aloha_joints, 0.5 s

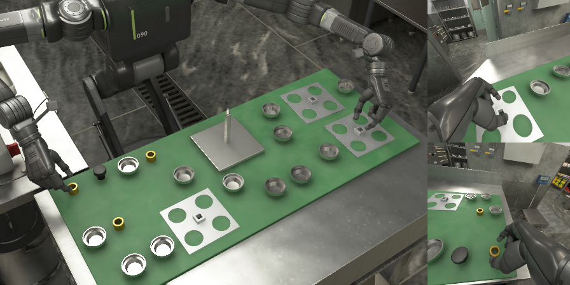R joints 75 103 -84 118 -100 32 -128, 409 -434 58, 18 43 -88, 92 -39 0, 22, tips 15 21 125, 15 73 125, 6 43 74, -10 40 66, -21 39 60. L joints 78 48 -61 49 100 -59 -2, 659 380 64, -2 -46 -89, -100 4 0, 21, tips 15 -22 124, 15 -71 125, 6 -44 75, -10 -41 66, -21 -39 60. Torso joints 247. Base. Camera 1326 -574 1079, -58 38 -72, 54 84 1
[1.354, 0.844, -1.071, 0.863, 1.751, -1.030, -0.043, 0.21, 0.015, -0.022, 0.124, 0.015, -0.071, 0.125, 0.006, -0.044, 0.075, -0.010, -0.041, 0.066, -0.021, -0.039, 0.060, 1.309, 1.801, -1.461, 2.054, -1.746, 0.552, -2.228, 0.23, 0.015, 0.021, 0.125, 0.015, 0.073, 0.125, 0.006, 0.043, 0.074, -0.010, 0.040, 0.066, -0.021, 0.039, 0.060, 0.247, 0.000, 0.000, 0.000]

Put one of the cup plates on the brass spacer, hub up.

[1.350, 0.859, -1.066, 0.876, 1.755, -1.036, -0.044, 0.21, 0.015, -0.022, 0.124, 0.014, -0.071, 0.126, 0.006, -0.043, 0.074, -0.010, -0.041, 0.066, -0.021, -0.039, 0.060, 1.269, 1.770, -1.513, 2.032, -1.832, 0.472, -2.173, 0.14, 0.015, 0.028, 0.125, 0.015, 0.067, 0.125, 0.006, 0.043, 0.074, -0.010, 0.040, 0.065, -0.021, 0.039, 0.059, 0.247, 0.000, 0.000, 0.000]
